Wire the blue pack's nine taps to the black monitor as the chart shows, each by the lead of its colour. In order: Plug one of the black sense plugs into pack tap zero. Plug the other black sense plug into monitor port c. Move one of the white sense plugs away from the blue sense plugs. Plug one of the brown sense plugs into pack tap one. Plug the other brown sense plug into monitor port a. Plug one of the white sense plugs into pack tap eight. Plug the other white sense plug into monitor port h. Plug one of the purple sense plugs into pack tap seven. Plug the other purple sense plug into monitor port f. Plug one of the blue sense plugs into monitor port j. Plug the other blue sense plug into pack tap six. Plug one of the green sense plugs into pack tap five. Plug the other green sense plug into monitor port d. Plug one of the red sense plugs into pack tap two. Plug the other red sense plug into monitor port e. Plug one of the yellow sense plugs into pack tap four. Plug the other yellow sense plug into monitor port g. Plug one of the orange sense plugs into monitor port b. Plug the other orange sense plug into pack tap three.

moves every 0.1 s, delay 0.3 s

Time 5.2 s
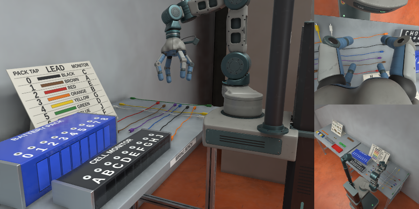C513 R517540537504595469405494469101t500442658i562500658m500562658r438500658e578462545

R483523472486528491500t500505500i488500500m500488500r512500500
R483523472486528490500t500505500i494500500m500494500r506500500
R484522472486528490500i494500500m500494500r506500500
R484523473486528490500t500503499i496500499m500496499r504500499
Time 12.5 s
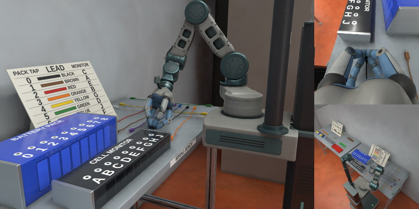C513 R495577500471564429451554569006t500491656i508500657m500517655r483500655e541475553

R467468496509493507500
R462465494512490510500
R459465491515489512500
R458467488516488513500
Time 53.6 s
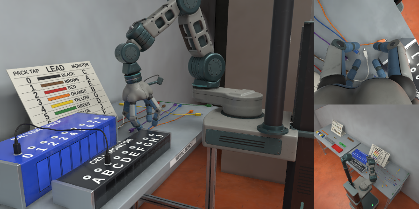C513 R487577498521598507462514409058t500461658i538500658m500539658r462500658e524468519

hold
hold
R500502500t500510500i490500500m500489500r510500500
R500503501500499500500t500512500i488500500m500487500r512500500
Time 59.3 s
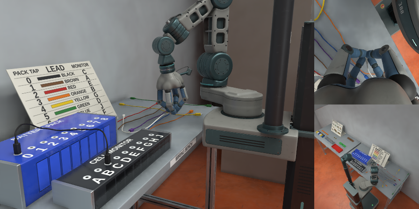C513 R518573525519598508470513405009t500489651i508500650m500517654r483500654e557461538

R517511511e511503501
R511506508e510501501
R509504507t500508495r526500484e507501501
R506502504t500503499i492500496m500482490r519500490e506501501
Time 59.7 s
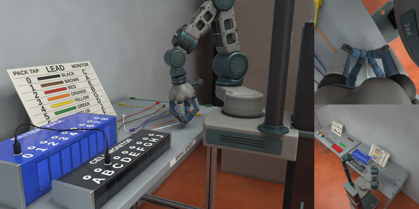C513 R530583531520598509471515405009t500489651i508500650m500517654r483500654e560464538

R503499502t500491504i509500504m500499499r502500499e506500500
R502495501t500483506i520500507m500510503r490500502e508499500
R501491500i520500507m500511503r489500503e510499501
R499487500t500480503i525500505m500522502r477500502e514499501
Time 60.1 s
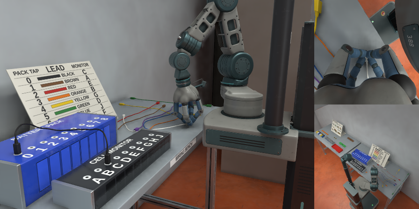C513 R534585534520598509471514405009t500489651i508500650m500517654r482500655e563464539

R499484500m500517501r483500501e515498501
R500487500m500510500r490500500e512498501
R500491500
hold
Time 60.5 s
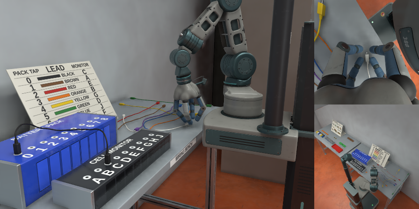C513 R534582534520598509471514405038t500471657i527500657m500529657r471500657e568464539

hold
hold
R496497500500501500500
R491494499499504499500
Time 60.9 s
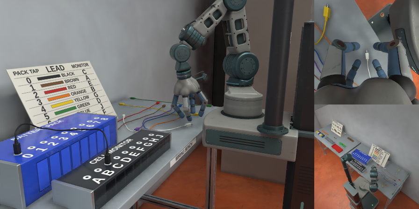C513 R535577534520598509471514405058t500462658i538500658m500539657r461500657e572463539

R483492496498509497500
R477492494496515495500
R470493492495520494500
R467495492495524494500
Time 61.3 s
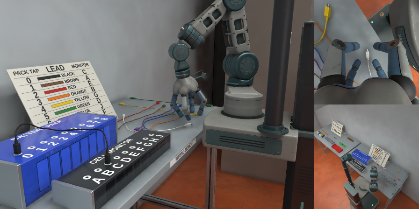C513 R533576534521598508469514406058t500462658i538500658m500539657r461500657e571463540

R466497492494526494500
R466498493494526493500
R466499493494526493500
R465500492494527494500
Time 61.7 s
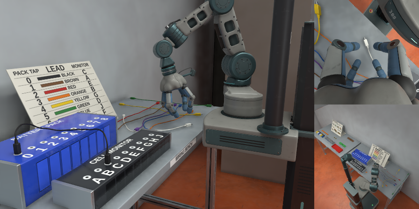C513 R521573531529596495445512418058t500462658i538500658m500539657r461500657e559466541

R464500491494528494500
R464499491493528493500
R463499491493528492500
R463499490493529492500
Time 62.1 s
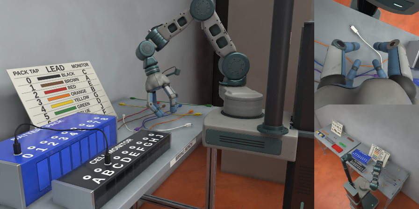C513 R506572527532591475418514444058t500462658i538500658m500539657r461500657e543472547

R463499490493529492500
R462499490492529492500
R462500490492530492500
R463500490492530491500
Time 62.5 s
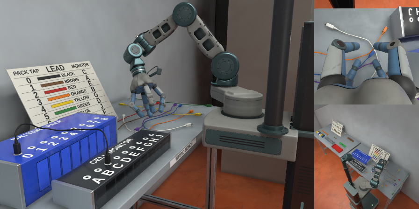C513 R491571523528585455404521480058t500462658i538500658m500539657r461500657e527477553

R465500490492529491500e483514509
R466502491492528491500
R470505492491527491500
R473509492492525491500
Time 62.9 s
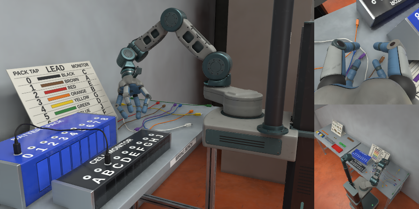C513 R474571518515576437408533519058t500462658i538500658m500539657r461500657e516482557

R480512494494520493500
R488513496495514495500
R494511498497508497500
R497508500499504499500
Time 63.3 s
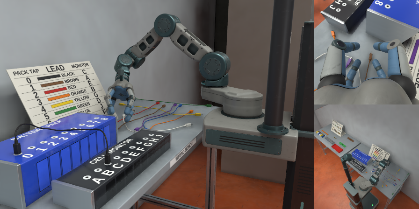C513 R461573514498567426427549547058t500462658i538500658m500539657r461500657e510487560

hold
hold
hold
R501502499t500513500i487500500m500488500r512500500
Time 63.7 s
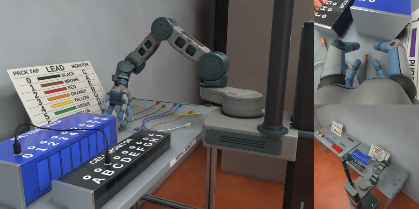C513 R457577513492564424437556554058t500462658i538500658m500539657r461500657e508490561

R501503499500501500500
R501503499m500488500r512500500
R501503499500502500500m500495500r505500500
R501504499t500503499i497500499m500498499r502500499
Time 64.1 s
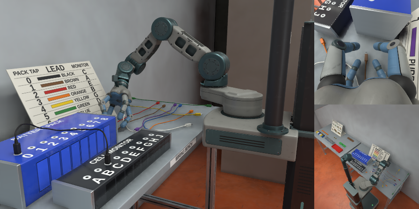C513 R457578513491564424437555554055t500464658i537500658m500537657r463500657e508490561

R502504499500501500500t500501500i499500500m500498500r502500500
R502504498500501500500
R501504499
R500506500500501500500
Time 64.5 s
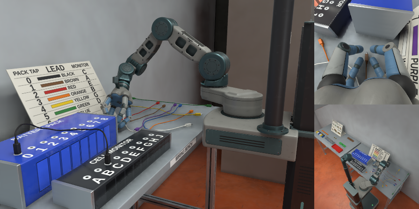C513 R457579513489564424438556555033t500475658i526500658m500527657r473500657e509490561

R500509500
R501510500
R500510499t500506500i494500500m500495500r505500500
R500507500
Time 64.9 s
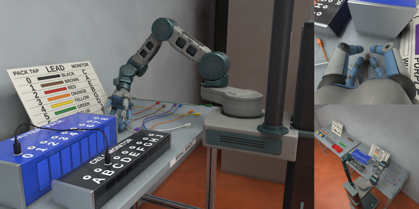C513 R458581512488564424439556556031t500475658i525500658m500525657r475500657e508491561

R500506500t500506500i494500500m500497501r503500501
Rt500506500i494500500m500504501r497500501
Rt500506500i494500500m500504501
Rt500506500i494500500
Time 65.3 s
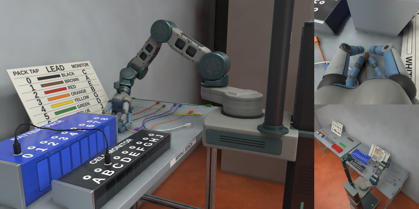C513 R458584513488564424439556556021t500479658i522500658m500520656r480500657e507493561

Rt500506499i494500499
Rt500506500i494500500
Rt500506500i494500500
Rt500505500i494500500
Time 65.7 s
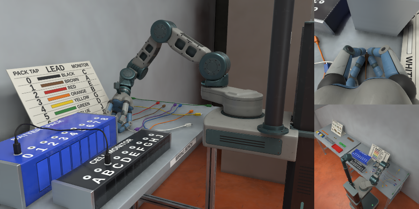C513 R458584513488564424438555556014t500486658i515500658m500519656r480500656e507493561

Rt500503498i497500498m500502501r499500501
Rt500508495i489500493m500494497r507500497
Rt500515490i478500485m500483491r518500491
R500503499t500522485i468500476m500472483r528500482
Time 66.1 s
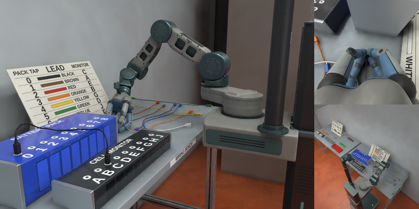C513 R458584513488564424438555556009t500491659i512500659m500519656r480500656e507493561

Rt500522485i467500476m500472483r529500482
hold
R500501499i468500476m500473483
R500499499
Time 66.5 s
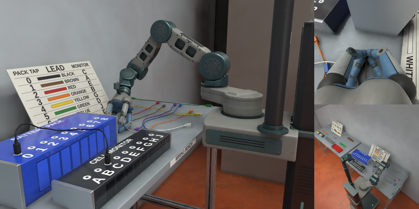C513 R458585513488564424439556556005t500493656i510500657m500517655r483500655e507493561

R500496499
R500490500
R500486500
R500484500
R500485500
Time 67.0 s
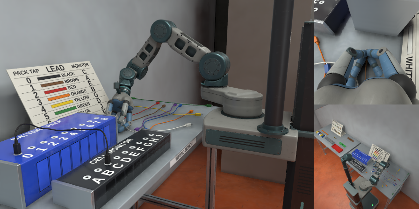C513 R458584512488564424439556556004t500493656i510500657m500517655r483500655e507493561

R500491500
hold
hold
hold
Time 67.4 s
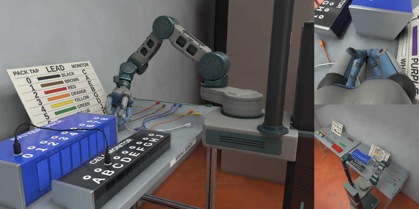C513 R458578512488564424439556556004t500493656i510500657m500517655r483500655e510489560

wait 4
R501495503501500500500
R503489506
R506478512503500501500
R508468518505499502500
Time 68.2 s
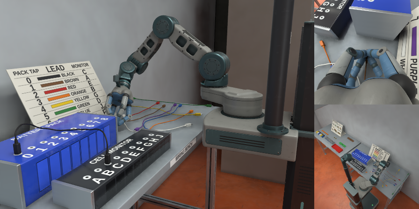C513 R458577512488564424439556556004t500493656i510500657m500517655r483500655e510489560

R511460523509498503500
R512456526512498504500
R512454527515498505500
R512453528518497506500e542476488
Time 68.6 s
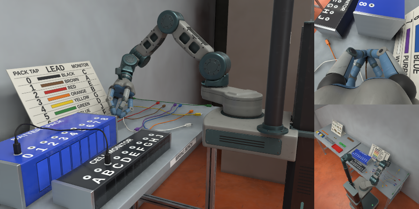C513 R460569517487567427438552558004t500493656i510500657m500517655r483500655e516482560

R512453528519497507500
R513453529520497507500
R514453528520497507500
R514454528521497507500
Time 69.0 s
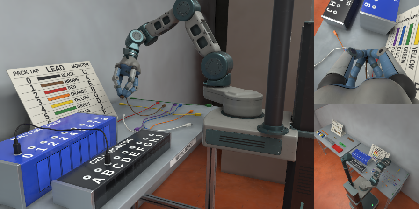C513 R465550529484580443433534566004t500493656i510500657m500517655r483500655e534470555

R515454529521497507500
R514454529520497506500
R513454528520497506500
R512454527519497506500
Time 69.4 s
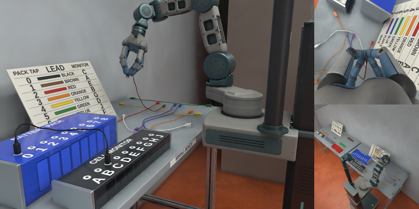C513 R471530542476591468428505569004t500493656i510500657m500517655r483500655e551463548

R511452521518496506500
R508450515517496506500
R503450503514495506500
R498451490511493506500
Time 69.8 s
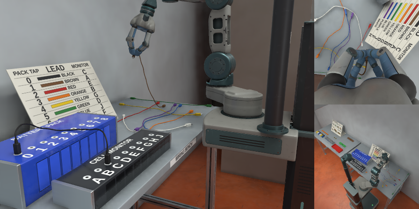C513 R477511555467594493426479564004t500493656i510500657m500517655r483500655e563461542

R492456478507491507500
R486463468504490507500
R480472461501489506500
R476481455500488506500
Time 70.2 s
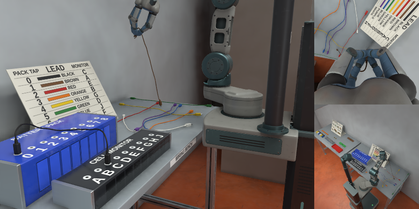C513 R478490557459591509424460551004t500493656i510500657m500517655r483500655e566462538

R474490453499489505500
R473496452499489504500
R473502451500489504500
R474506451501490503500
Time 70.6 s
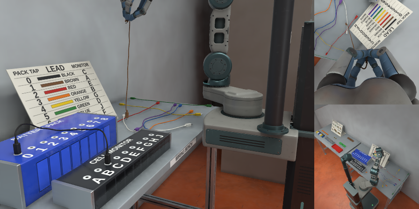C513 R471477541449586505421451538004t500493656i510500657m500517655r483500655e561461539

R475508450502491502500
R476510450503492502500
R477512450504493501500
R479514449505494501500e494502434
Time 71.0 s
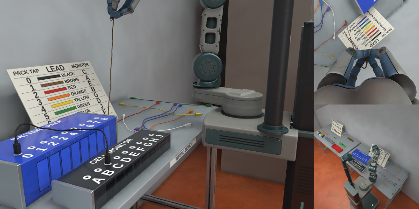C513 R459477520445583496419447525004t500493656i510500657m500517655r483500655e552462529

R479516450506494501500e499501433
R481517452507495501500e499499432
R481518453508496501500e497497435
R482520453509496500500
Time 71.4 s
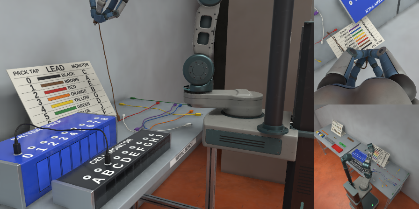C513 R448483499444583494417445513004t500493656i510500657m500517655r483500655e546462505

R482522455510496500500
R481525455510496501500
R481527454510496501500
R482528455510496501500
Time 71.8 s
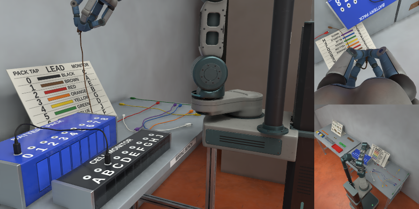C513 R440491478445583497417445501004t500493656i510500657m500517655r483500655e543462480

R482530455510496501500
R482532456510496501500
R483534457510496501500
R485535457509496501500
